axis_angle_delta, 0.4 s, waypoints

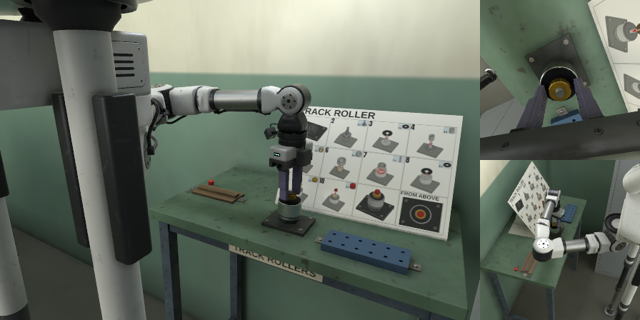R 605 -162 86, 1 -1 -100, 97 -23 1, 39. Base. Camera -85 -439 387, 82 50 -29, 52 -85 0

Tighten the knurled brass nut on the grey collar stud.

position: -0.1 -0.1 0.0; rotation: -0.01 0.01 1.00 57.1
